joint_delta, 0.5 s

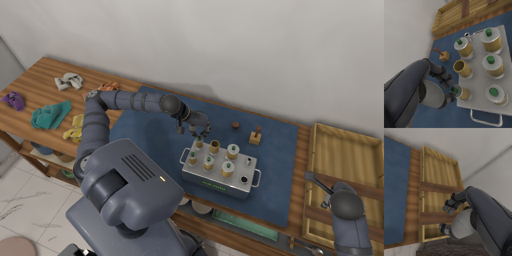R joints 62 73 -42 116 64 -87 45, 511 -370 269, 0 0 -100, 99 -17 0, 25, tips 14 27 124, 24 67 125, 7 66 125, -10 41 66, -22 39 59. L joints 80 57 -71 125 74 -69 30, 469 140 225, 0 0 -100, -77 63 0, 12, tips 15 -33 125, 24 -61 125, 6 -60 126, -10 -43 56, -22 -42 51. Torso joints 705. Base. Camera 32 -200 1029, 45 39 -81, 65 -76 -1

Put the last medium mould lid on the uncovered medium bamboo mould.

R500500500499500501499501t500500500i500500500r500500500l500500499 L482616533457549518422516t500508500i500492500m500491500r500503507l501503506 B500500500
